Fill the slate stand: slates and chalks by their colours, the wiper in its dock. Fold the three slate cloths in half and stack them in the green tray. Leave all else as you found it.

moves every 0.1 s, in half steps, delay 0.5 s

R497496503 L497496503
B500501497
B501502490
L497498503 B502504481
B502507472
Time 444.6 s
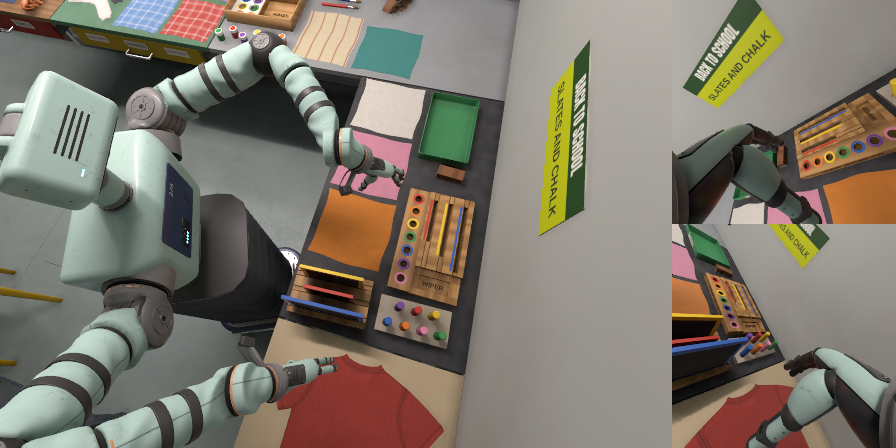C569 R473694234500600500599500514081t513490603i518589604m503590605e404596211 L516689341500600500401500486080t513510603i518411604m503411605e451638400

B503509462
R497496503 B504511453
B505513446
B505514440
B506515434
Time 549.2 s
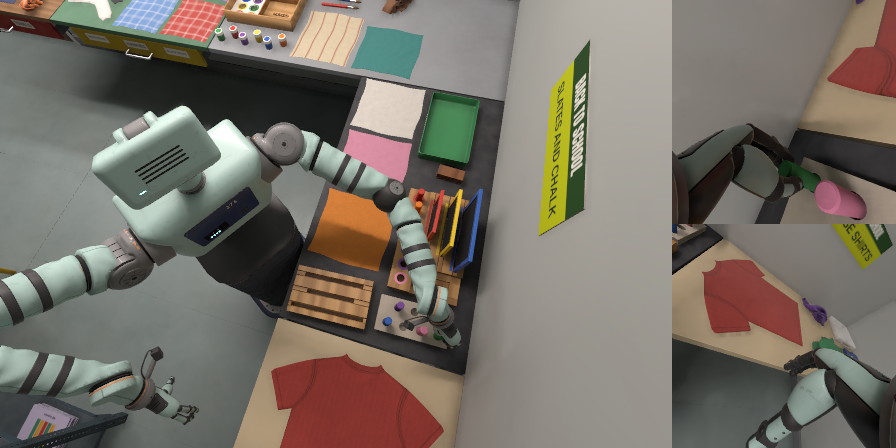C569 R389724214492599509566512426081t513490603i518589604m503590605e327627247 L560748251500600500428500570016t513476605i518448605m503448605e522698339

L498438501e509466498
L498436504
L493438514
L486446530
L477468554500498500500
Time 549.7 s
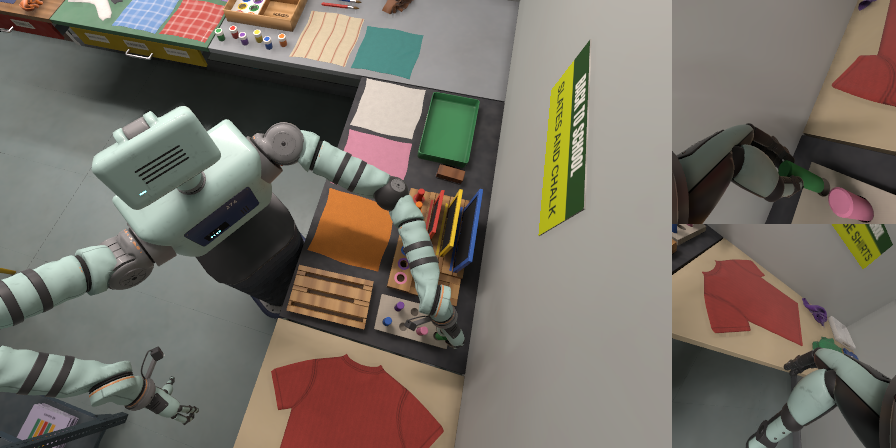C569 R389724214492599509566512426081t513490603i518589604m503590605e327627247 L560739251500600500428500570016t513476605i518448605m503448606e524693339

L469488571t500491497i499506498
L465498579501498502500t500490497i499507498m500504498
L464500581501496502500t500489497
L464498581
L464498581503498503500
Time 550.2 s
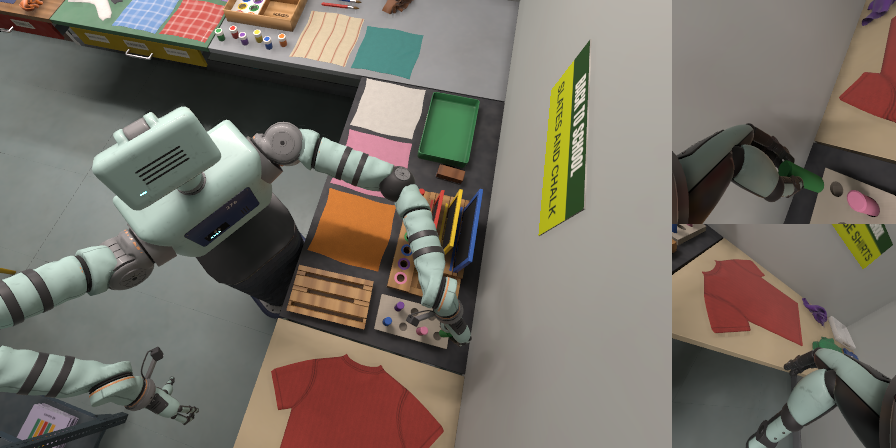C569 R389724214492599509566512426081t513490603i518589604m503590605e327627248 L558724255501600499428501570016t513476605i518448605m503448606e528687347

L462498579503498503500
L464498581501496502500
L468498583
L473500583501496502500
L483500585501494502500
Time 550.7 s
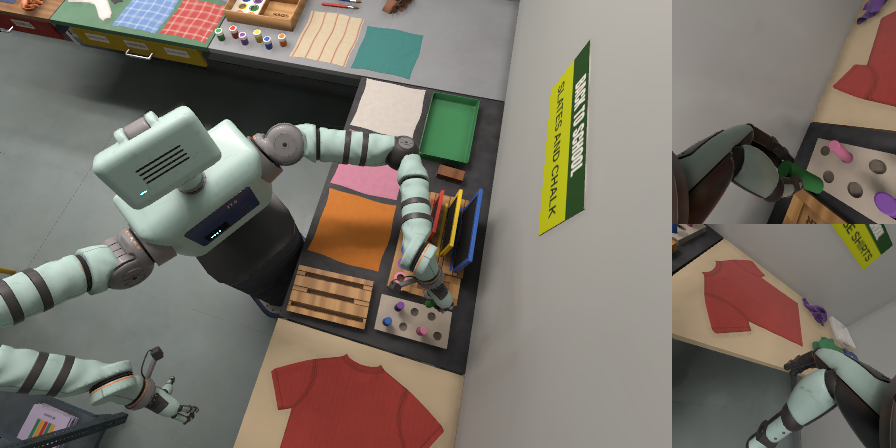C569 R389724214492599509566512426081t513490603i518589604m503590605e327627248 L549724276501600499426502568015t513476604i517448605m503448605e530684370

L493500585500494503500
L503500587501492502500
L512500585501492502500
L518500582501492502500
L519502578501490502500
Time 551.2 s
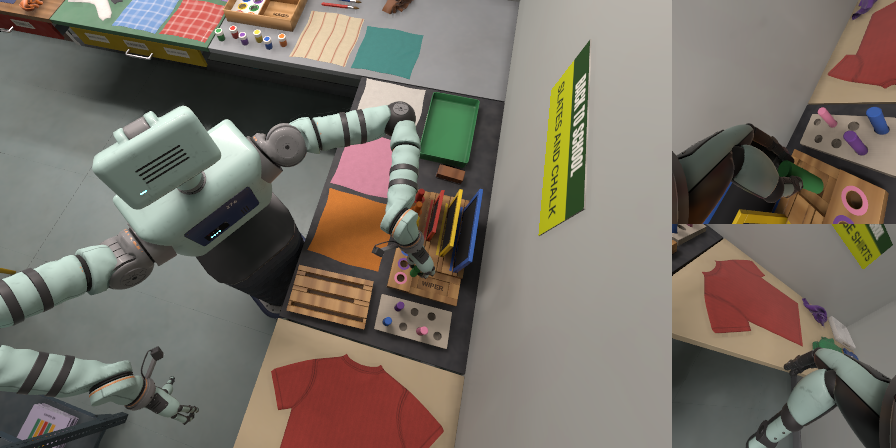C569 R389724214492599509566512426081t513490603i518589604m503590605e327627248 L540724298501600499424501565015t513476604i517448605m503448605e526675391

L515512564501492502500
L511524543
L507532523500498500500
L502538509
L498540501
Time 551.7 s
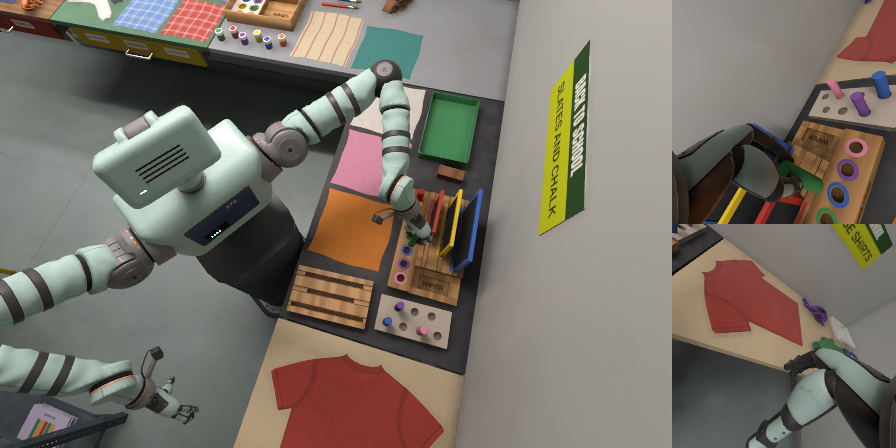C569 R389724214492599509566512426081t513490603i518589604m503590605e327627247 L543725321500600500419501559015t513476604i517448605m503448605e515658408

L497538500
L498530501
L497522503
hold
L497500500
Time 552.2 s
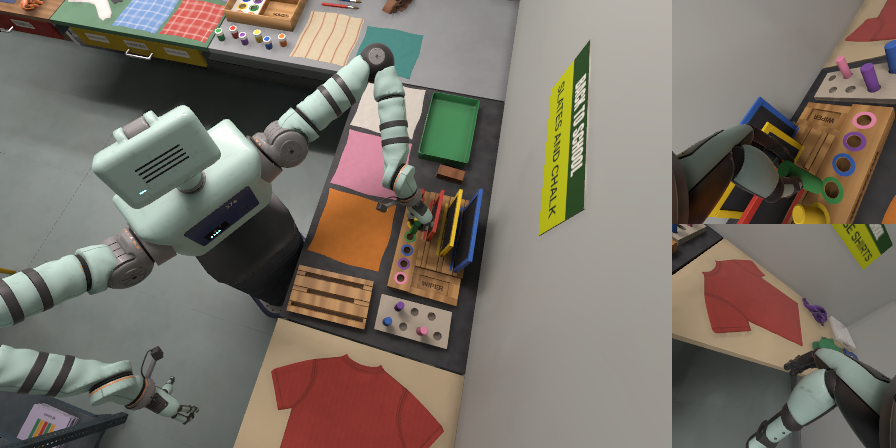C569 R389724214492599509566512426081t513490603i518589604m503590605e327627247 L546734329500600500418500557015t513476604i517448605m503448605e515658409

hold
hold
L498500501499500498500
L497504503497500500500t499489497m501504499
L496506501496500501500
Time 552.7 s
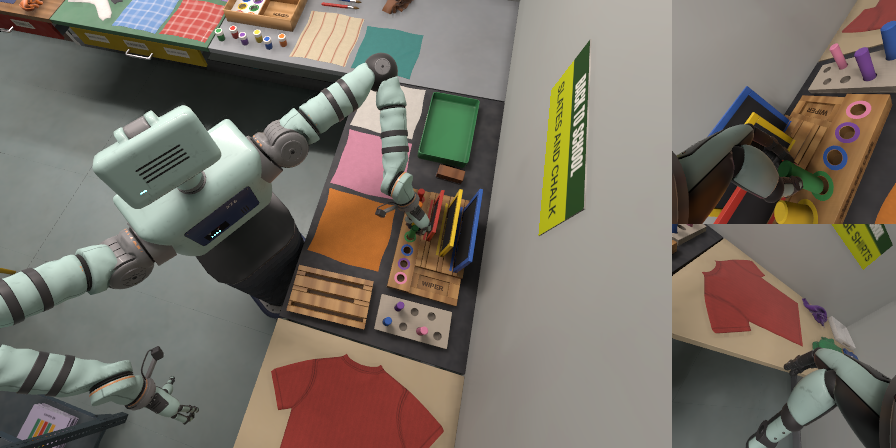C569 R389724214492599509566512426081t513490603i518589604m503590605e327627247 L545740329500600500418500557015t513476604i517448605m503448605e516662408

L498506501
L498508501
L498510501
L498514501
L498516501
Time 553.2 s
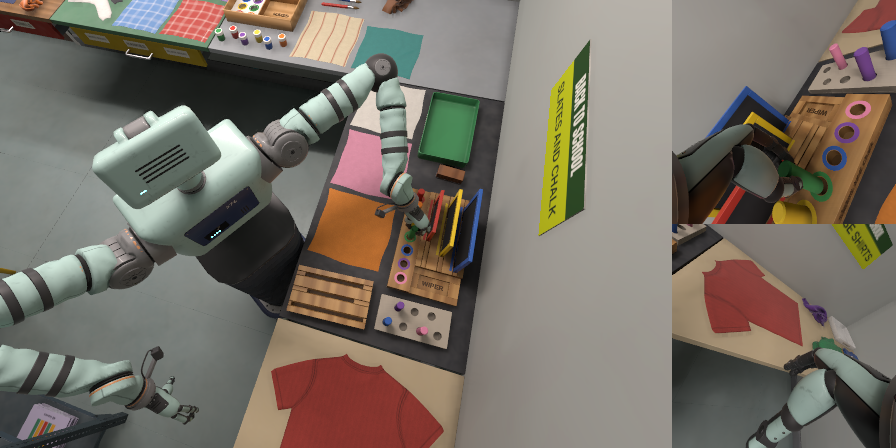C569 R389724214492599509566512426081t513490603i518589604m503590605e327627247 L545741329500600498418501557015t512476604i517448605m503448605e516663408

L498514501
L498512501t501490497
L498506501
hold
L498500501
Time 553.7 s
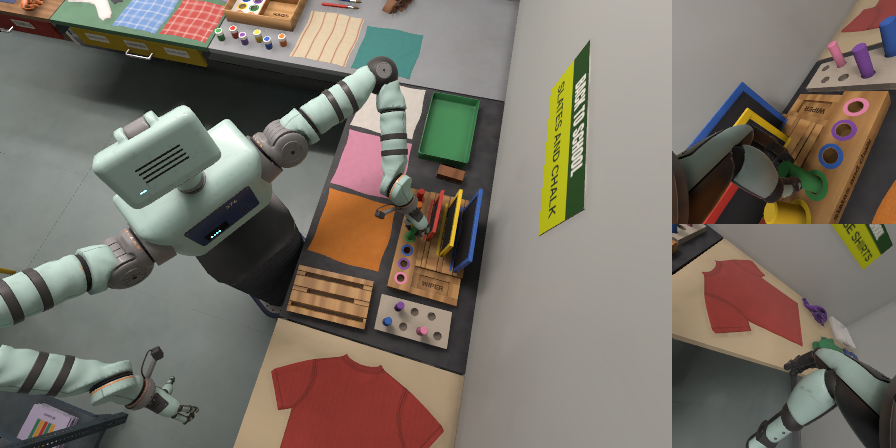C569 R389724214492599509566512426081t513490603i518589604m503590605e327627247 L545745329500600497418501557015t511476604i517448605m504447606e517666408

L498500501
Lt501492498i500505498m500503498
Lt500497500i500502500m500501500
Lt500501500i500499500m500499500
Lt500501500i500498500m500498500
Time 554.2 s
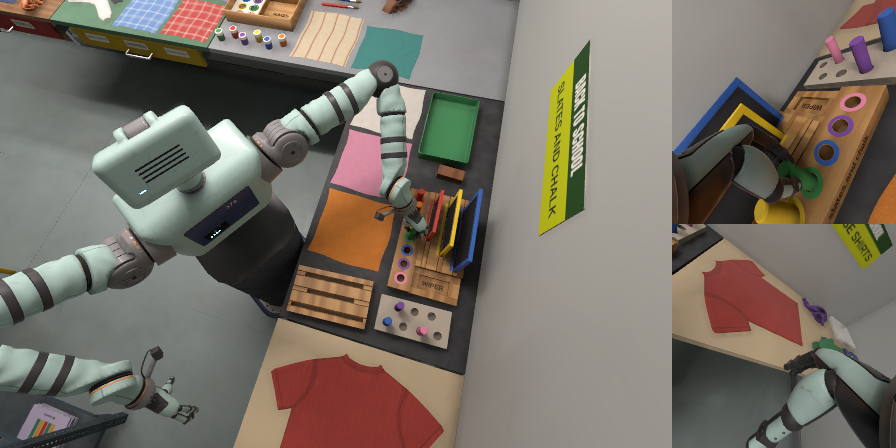C569 R389724214492599509566512426081t513490603i518589604m503590605e327627247 L545748329500600497418501557015t511476604i517448605m504448606e517667408

Lt500502500i500498500m500498500
Lt500502500i500497500m500497500
Lt500505500i500493500m500493500
Lt501507500i500491500m500491500
Lt501505500
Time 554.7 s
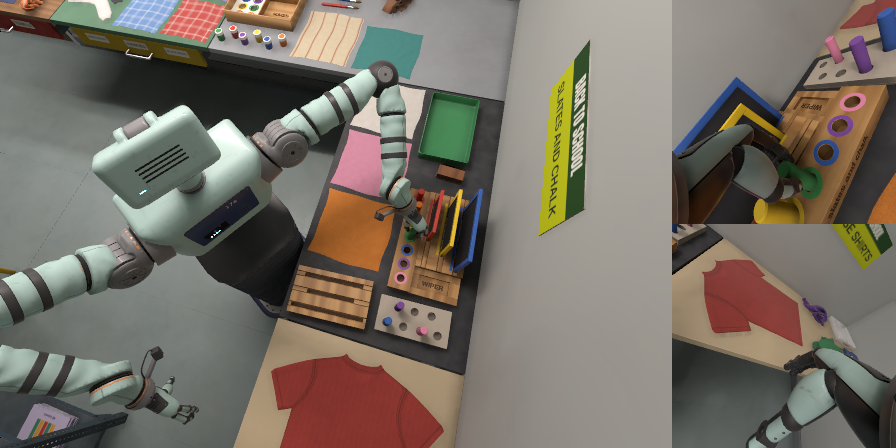C569 R389724214492599509566512426081t513490603i518589604m503590605e327627247 L545748329500600497418501557018t511478604i518447605m503446606e517667408

hold
Lm500499500
hold
hold
hold
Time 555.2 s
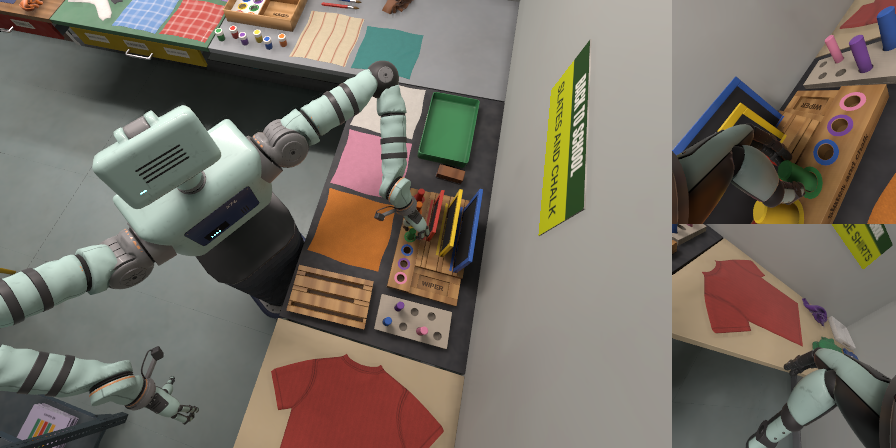C569 R389724214492599509566512426081t513490603i518589604m503590605e327627247 L545748329500600497418501557033t512484604i518438605m503438606e517667408

L498486501
L497474503
L496460501
L497450500
L495446491
L492448478500502500500
L487464454502506499500
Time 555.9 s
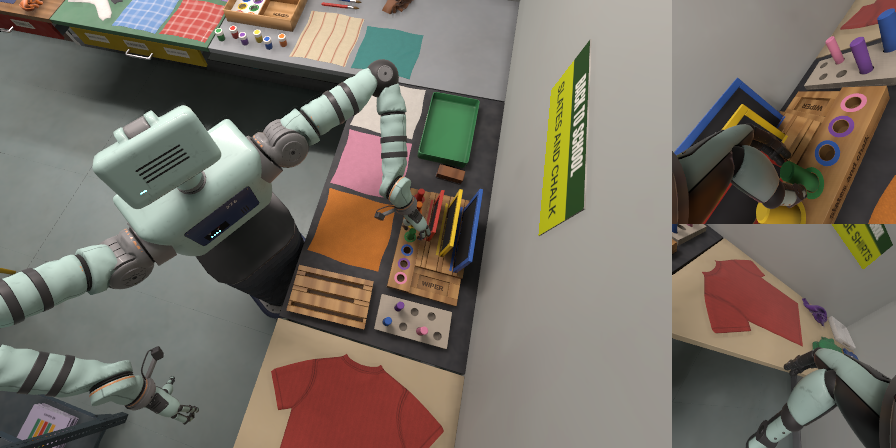C569 R389724214492599509566512426081t513490603i518589604m503590605e327627247 L545746329500600497418501557035t512485604i518437606m503436606e517665408

L483484431502508499500
L481496419503508500500e542568448
L478496416503508500500
L476496416502506499500
L474498420499506498500
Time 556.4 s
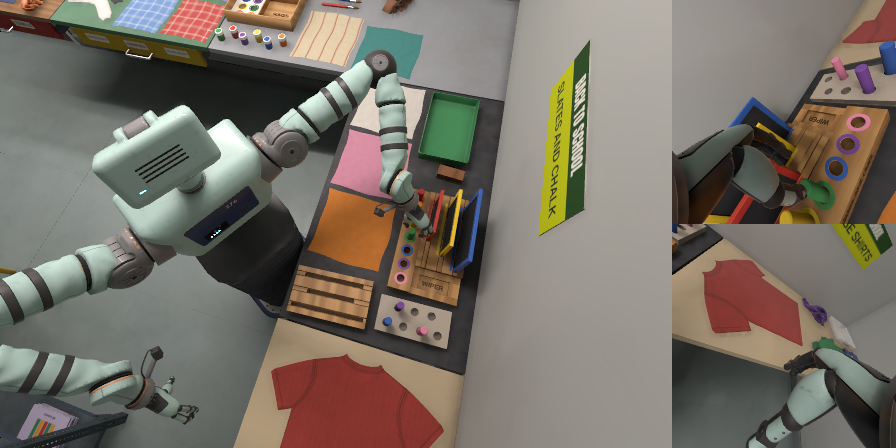C569 R389724214492599509566512426081t513490603i518589604m503590605e327627247 L543733323500600498419502558035t512485604i518437606m503436606e517662407

L472498421499506498500
L471498420500506500500
L468498419500506500500
L467498421499504498500
L466498424499504498500
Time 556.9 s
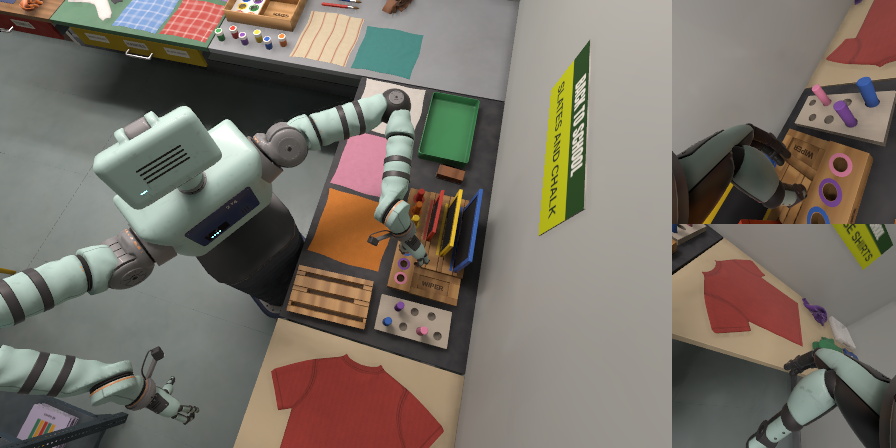C569 R389724214492599509566512426081t513490603i518589604m503590605e328627248 L538733300500600500423500564035t512485604i518437606m503436606e527680390

L466496424499504498500t501501500i500499500m500499500
L468498425499504498500
L470502431497504500500
L477518449498504501500
L485532470t500499500i500501500m500501500
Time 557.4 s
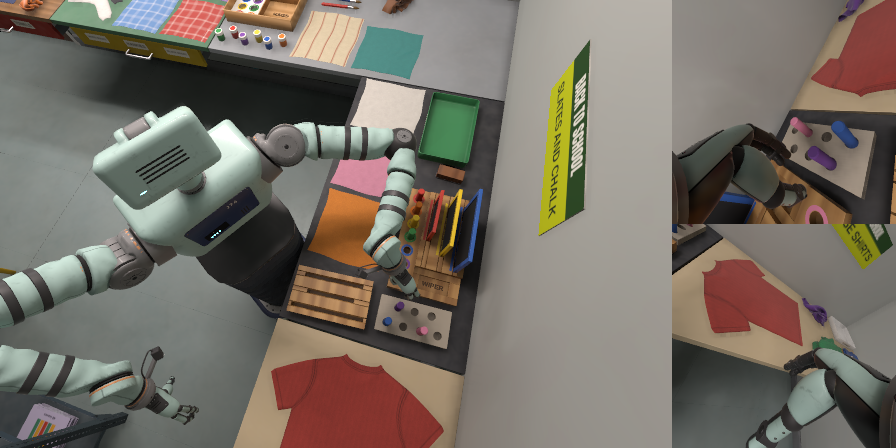C569 R389724214492599509566512426081t513490603i518589604m503590605e328627248 L529733278500600500426500567035t512485604i518437606m503436606e530689367

L494534490
L497532500
L500532503
L500530503
L500526503
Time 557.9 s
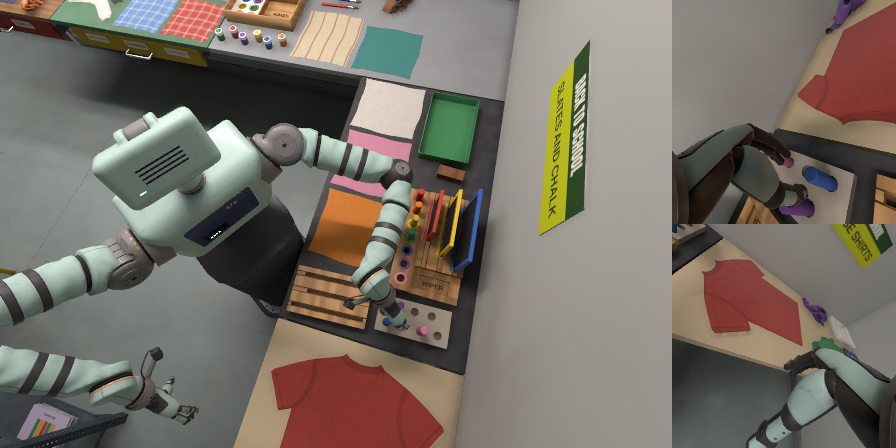C569 R389724214492599509566512426081t513490603i518589604m503590605e328627248 L522738261500600501428500569037t513485604i518436606m503436606e527695350

L500520503
L501510502
L500502503
hold
hold
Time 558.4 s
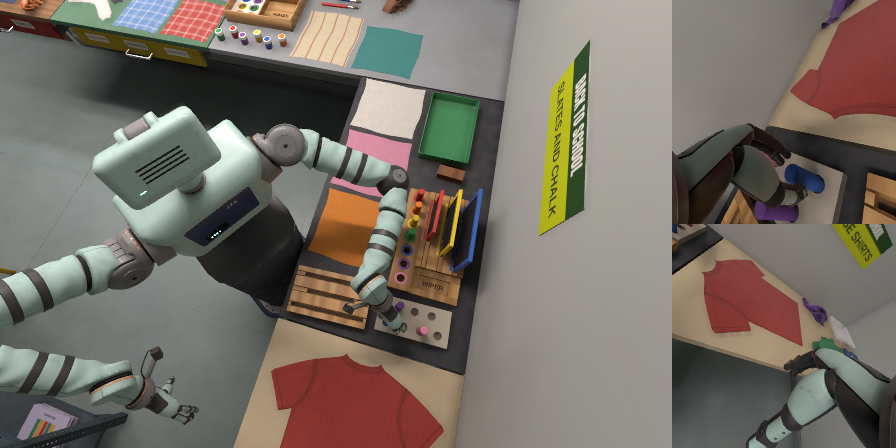C569 R389724214492599509566512426081t513490603i518589604m503590605e327627248 L522747261500600500428500570035t513485604i518437606m503437606e525700350

Lt500498500i500503500m500504500
Lt500495500i500506500m500506500
hold
Lt500496500i500506500m500506500
Lt500496500i500506500m500506500
Lt500496500i500506500m500506500
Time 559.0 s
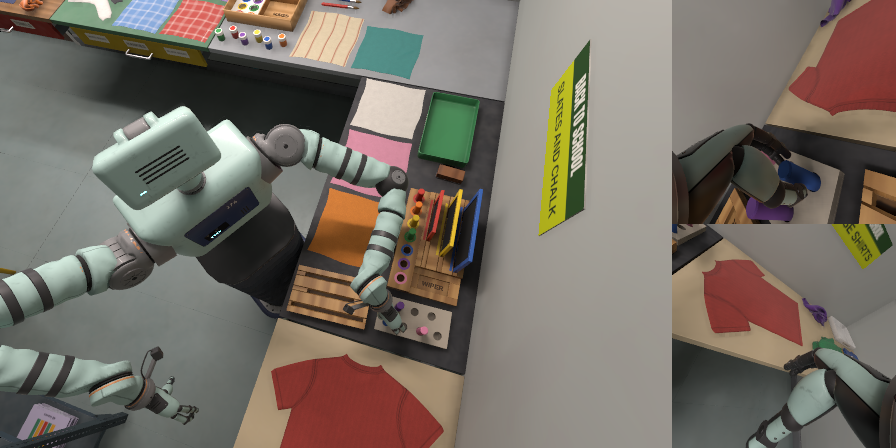C569 R389724214492599509566512426081t513490603i518589604m503590605e328627248 L522749261500600500428500570034t513484604i518437606m503437606e525701350

Lt499496500i500506500m500506500
Lt499498500i500506500m500506500
Li500502499m500501499
Lt501494498i500504498m500501498
Lt501488497i500505498m500502498
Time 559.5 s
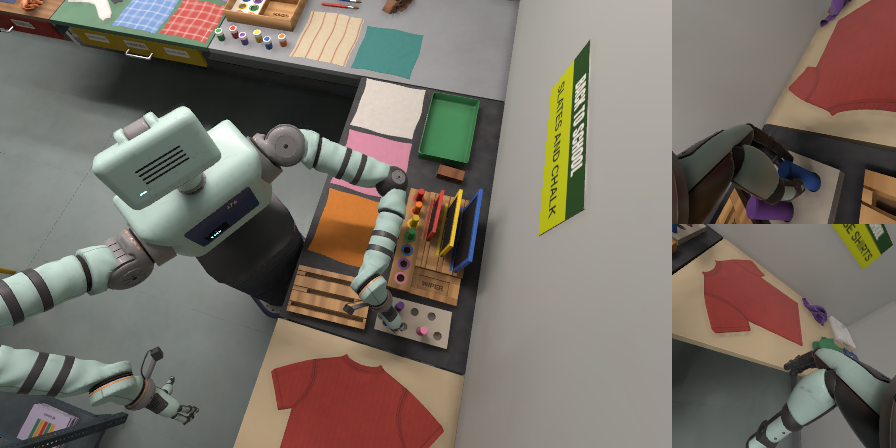C569 R389724214492599509566512426081t513490603i518589604m503590605e328627248 L522749261500600500428500570019t513478605i518446606m503447606e525701350

Lt501487497i499507498
Lm500504499
Li499508497
hold
hold
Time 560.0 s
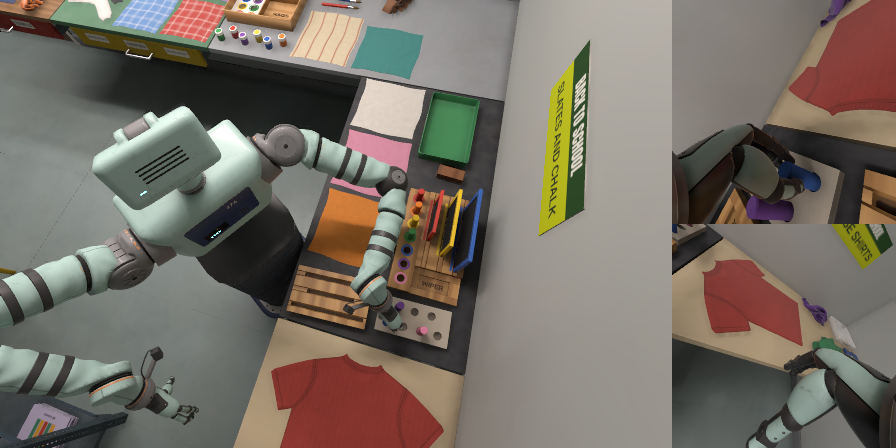C569 R389724214492599509566512426081t513490603i518589604m503590605e327627248 L522749261500600500428500570016t513478604i518449605m503449605e525701350

L498488501
L498476501
L501470502
L501466502
L498456501e506472495
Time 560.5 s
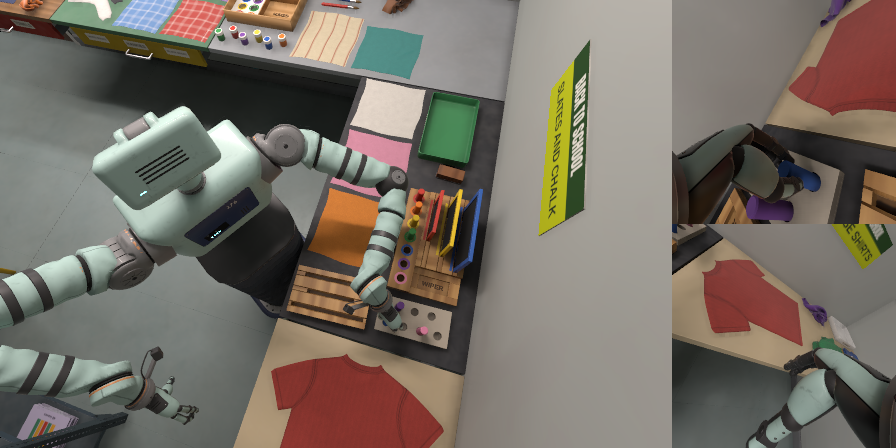C569 R389724214492599509566512426081t513490603i518589604m503590605e328627248 L522749261500600500428500570015t513477605i518449605m503449605e525701350

L498444501
L498436501
L501434504
L506440519
L513450536
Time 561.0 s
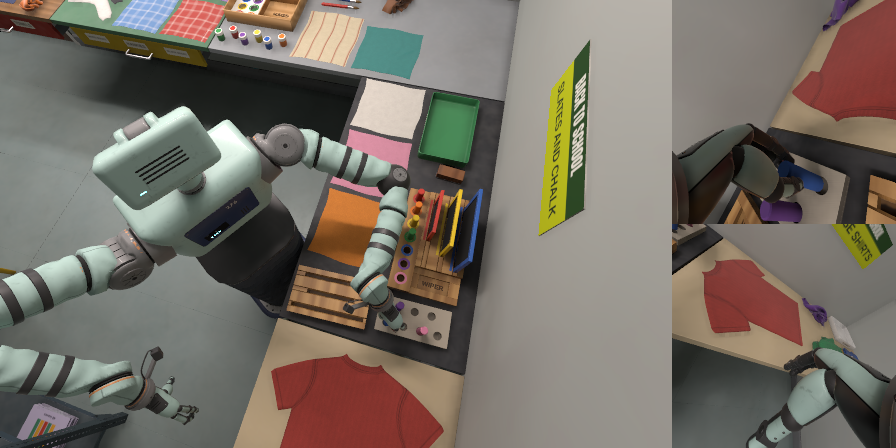C569 R389724214492599509566512426081t513490603i518589604m503590605e327627248 L522741261500600500428500570015t513477605i518449605m503449605e526697350

L521470561
L528488579
L531496586500498500500
L531498586
L530500585
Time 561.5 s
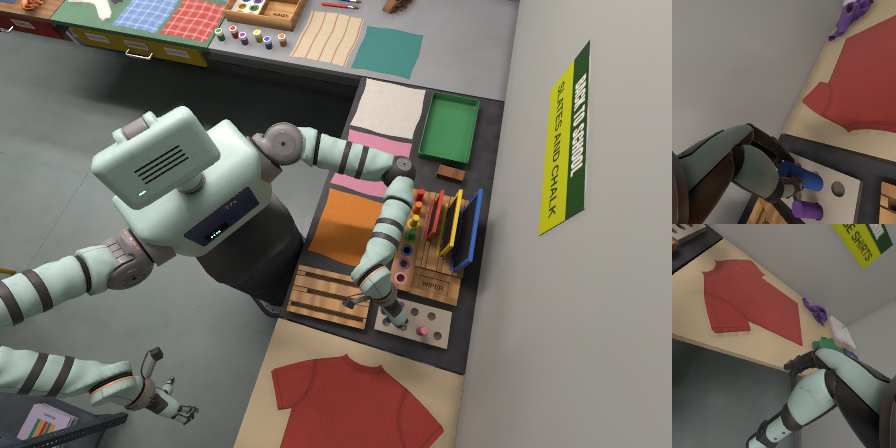C569 R389725214492599509566512426081t513490603i518589604m503590605e327627247 L524725265500600500428500569015t513477605i518449605m503449605e529688353

L530498585501498502500
L529498586
L527500587502496499500
L526500586502494499500
L524502584500494500500
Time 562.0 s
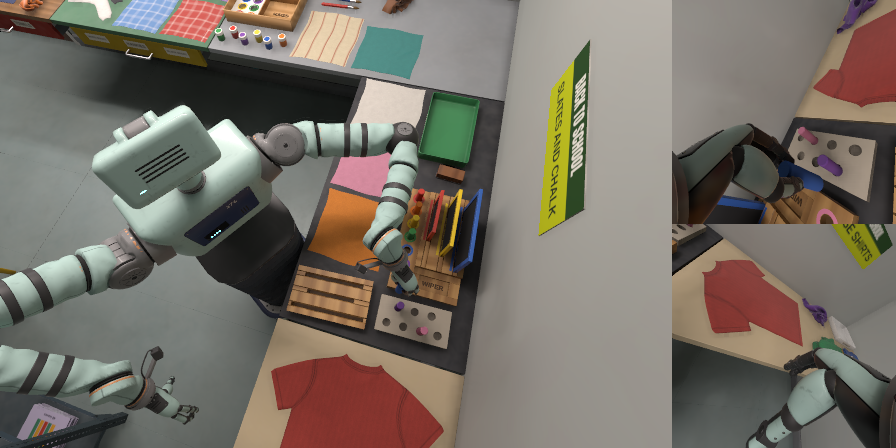C569 R389724214492599509566512426081t513490603i518589604m503590605e327627247 L532724287500600499428501569015t513477605i518449605m503449605e530682377

L518510571
L513520552501496502500
L506532529
L501538510
L501540502
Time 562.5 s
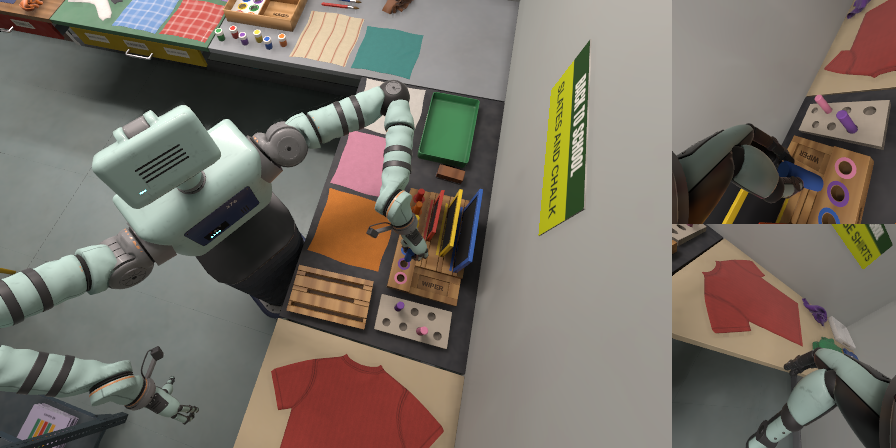C569 R389724214492599509566512426081t513490603i518589604m503590605e327627247 L540725310501600499425501566015t513477605i518449605m503449605e522669400

L500540500
L497534503
L497524503
L497510500
hold
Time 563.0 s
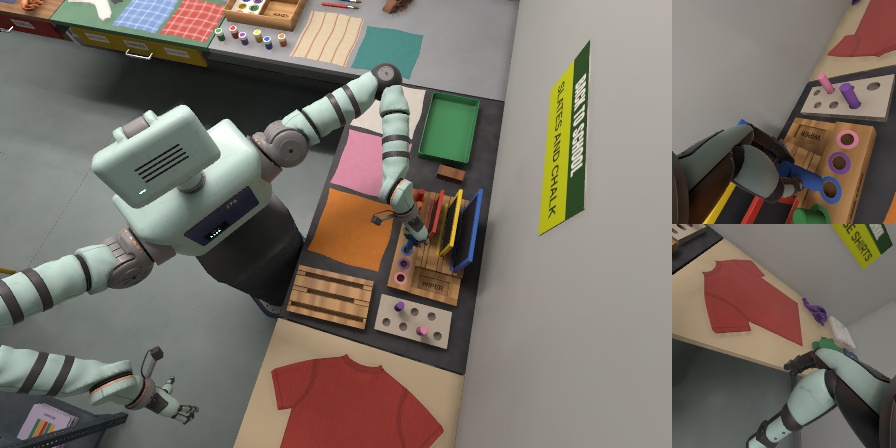C569 R389724214492599509566512426081t513490603i518589604m503590605e327627247 L542734317500600500424500565015t513477605i518449605m503449605e520668404

L498496501
hold
hold
L500502500503500500500
L500506500504500502500
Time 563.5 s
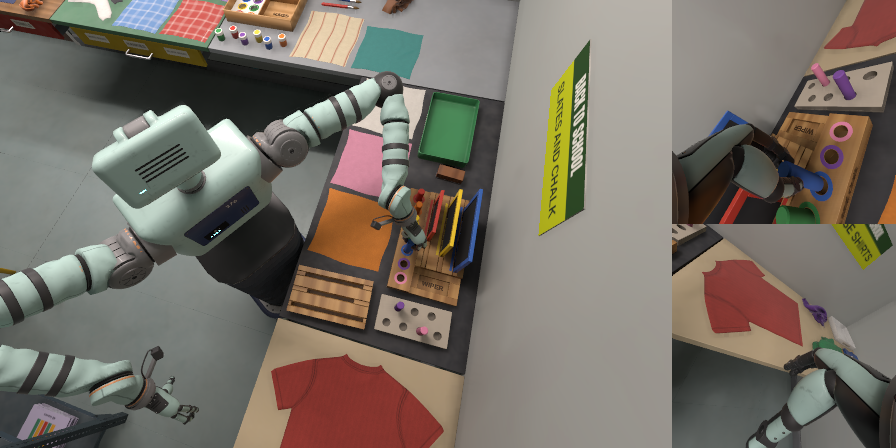C569 R389724214492599509566512426081t513490603i518589604m503590605e327627247 L542740317500600500424500565015t513477605i518449605m503449605e521672404

L500506500
L498508501
L498510501
L498510501
L498512501
L498516501
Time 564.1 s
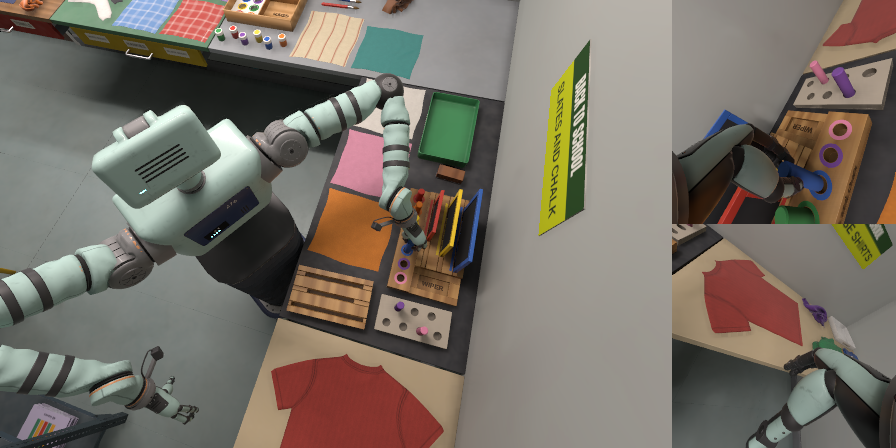C569 R389724214492599509566512426081t513490603i518589604m503590605e327627247 L542742317499600502424498565015t513477605i518449605m503449605e521673403

L498516501
L498514501
hold
hold
hold
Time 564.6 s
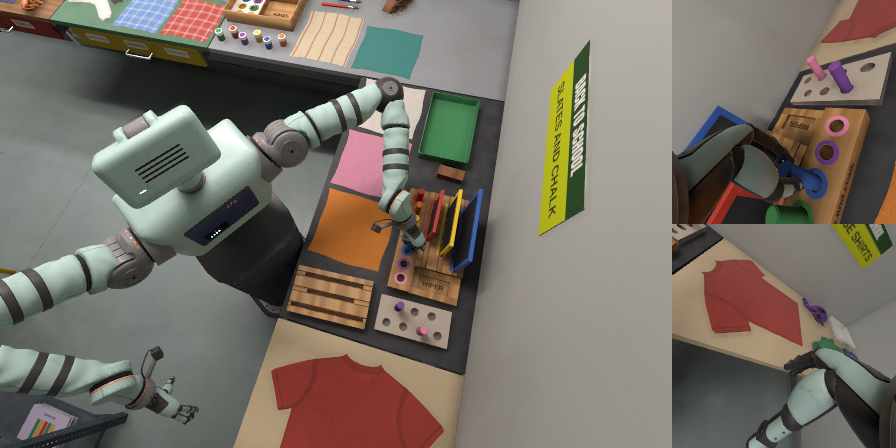C569 R389724214492599509566512426081t513490603i518589604m503590605e327627247 L542746317499600502424498565015t513477605i518449605m503449605e522677402

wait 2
Lt501494498i500504499m500502499
Lt500499500i500501500m500501500
Lt500501500i500499500m500499500
Lt500501500i500498500m500498500
Lt500502500i500497500m500497500
Lt500503500i500497500m500497500
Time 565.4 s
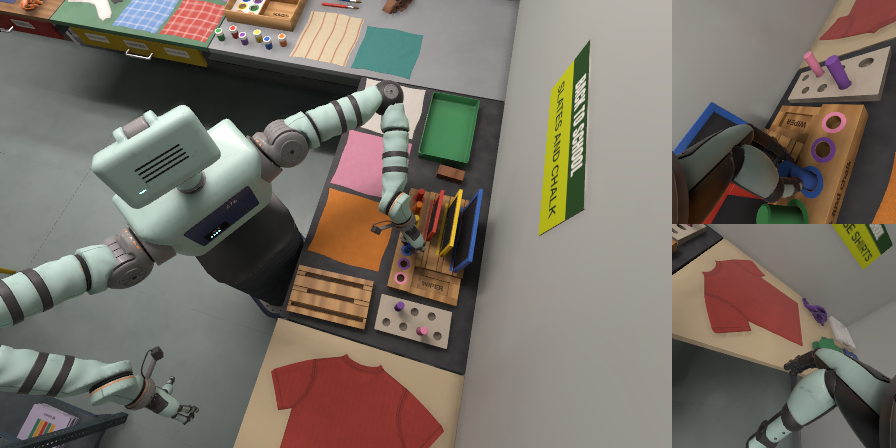C569 R389724214492599509566512426081t513490603i518589604m503590605e327627247 L542748317499600502424498565017t513478605i518448605m503449605e522678402

L498498501t500508500i500491500m500490500
Lt500506500m500490500
Lt500503500
Li500497500m501497500
hold
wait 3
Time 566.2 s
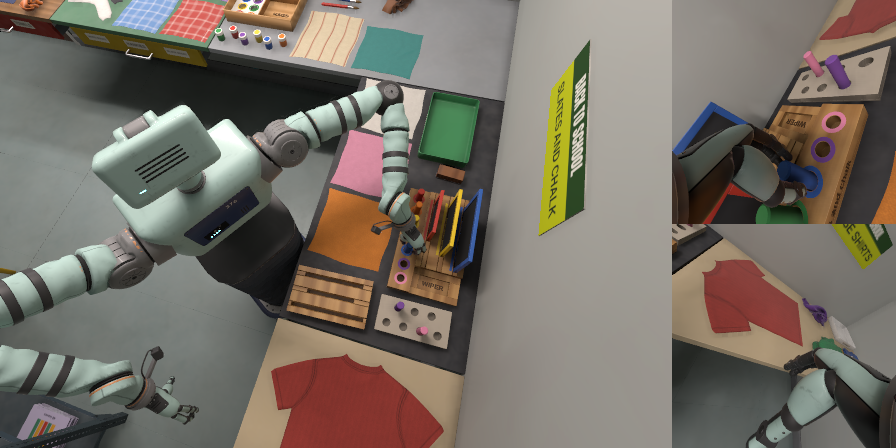C569 R389724214492599509566512426081t513490603i518589604m503590605e327627247 L542748317499600502424498565034t513485605i518439605m503438605e522678402

L498486501
L498472501
L498458501
L499448498
L497444490
L492448475
L487466448
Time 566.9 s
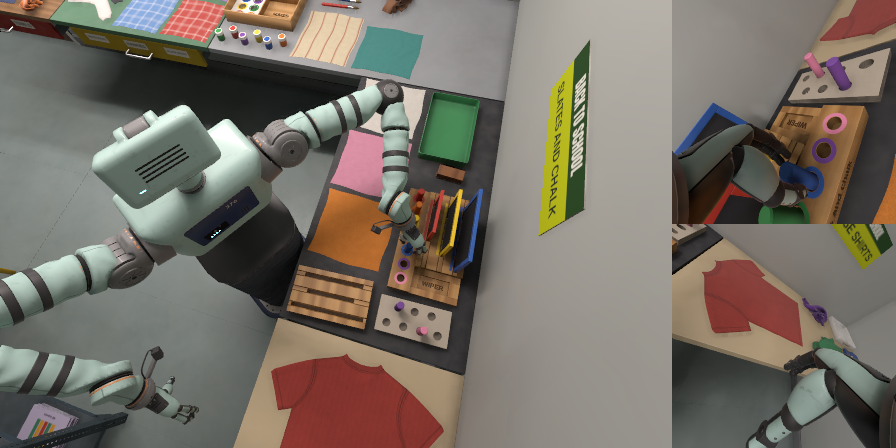C569 R389724214492599509566512426081t513490603i518589604m503590605e327627247 L542746317499600502424498565035t513485605i518437605m504437606e521676402

L483486425
L481496416499502498500e529554426
L480498415e523548420
L477498414497504500500e518542416
L477498414497506500500t500501500i500499500m500499500
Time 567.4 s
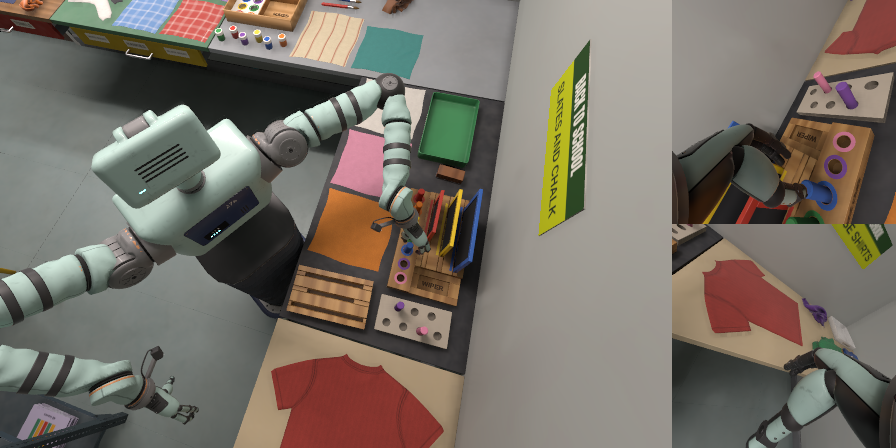C569 R389724214492599509566512426081t513490603i518589604m503590605e327627247 L540733311499600502424498565035t513485605i518437605m504437606e523674399

L478498416499506498500
L481502422499506498500
L485516439
L489530459499504498500
L494534481
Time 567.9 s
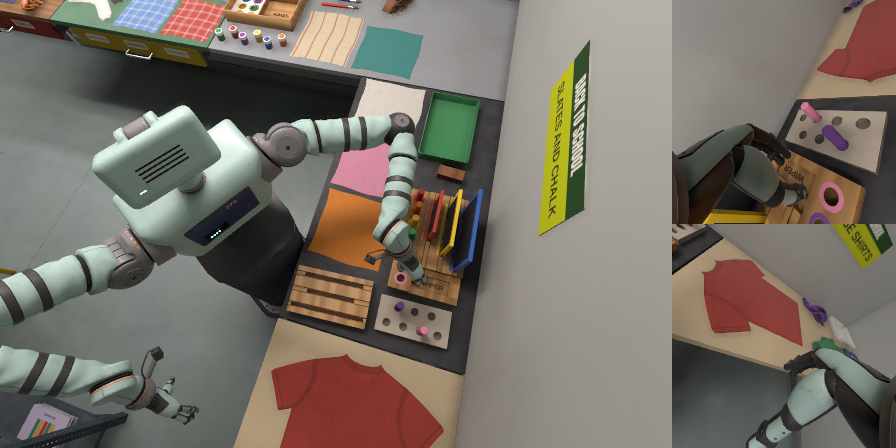C569 R389724214492599509566512426081t513490603i518589604m503590605e327627247 L535733287499600501426499567035t513485605i518437605m504437606e529687376

L499534498t500499500i500501500m500501500
L500534503
L500534503
L500528503
L500522503
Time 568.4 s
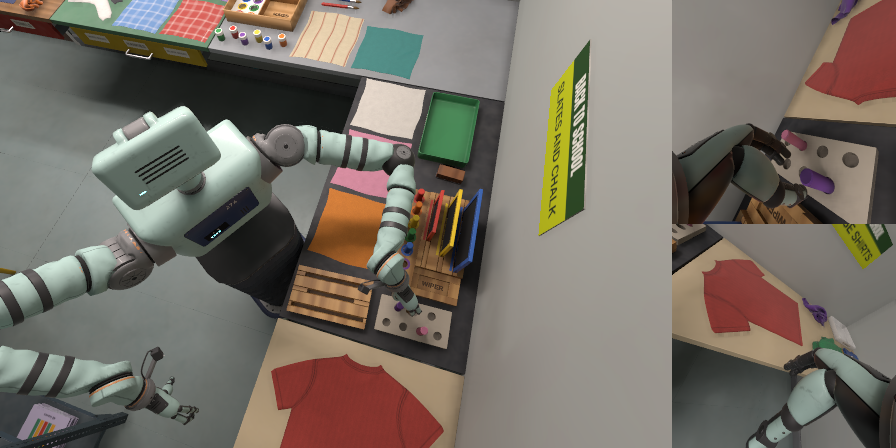C569 R389724214492599509566512426081t513490603i518589604m503590605e327627247 L532739272500600501428499570037t513486605i518436605m504436606e528694362

L498510501
hold
hold
hold
hold
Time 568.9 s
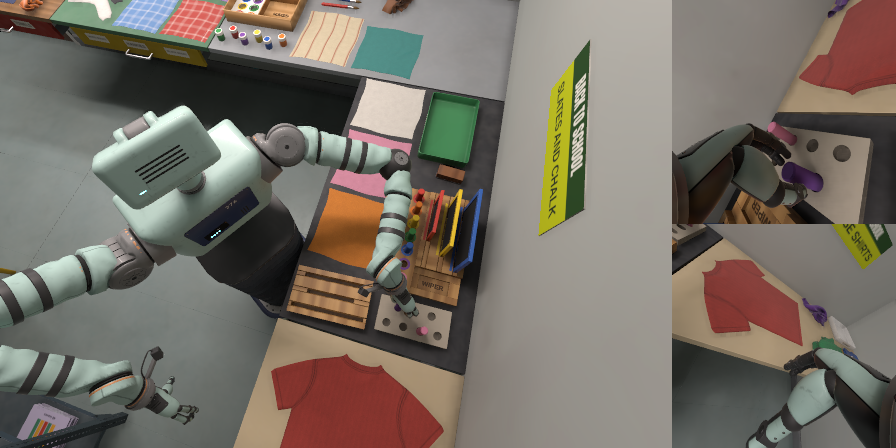C569 R389724214492599509566512426081t513490603i518589604m503590605e327627247 L532748272500600501428500570035t513485605i518437605m504437606e527699362

Lt500495500i500505500m500506500
hold
Lt500495500i500506500m500506500
Lt500495500i500506500m500506500
Lt500495500i500506500m500506500
Lt500495500i500506500m500506500
Lt500495500i500506500m500506500
Lt500497499i500502499m500501499
